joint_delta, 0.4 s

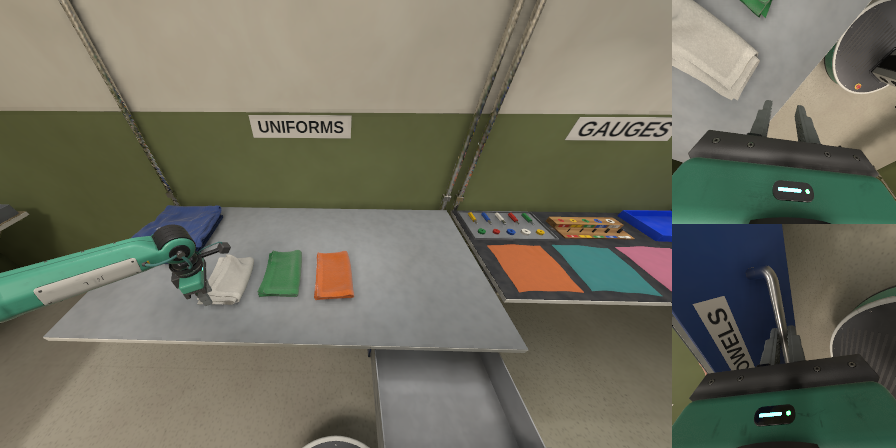R joints 15 54 -122 104 -54 -80 47, 147 -333 680, 72 -3 -70, -70 1 -72, 12. L joints 72 68 -87 112 -102 80 -20, 502 371 989, 0 1 -100, -91 -42 0, 34. Torso joints 761. Base. Head 0 40. Camera 140 -1 1562, 76 0 -64, 0 -100 0

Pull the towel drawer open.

R484498496502491488501489 L500501500501500499500500 B500500500
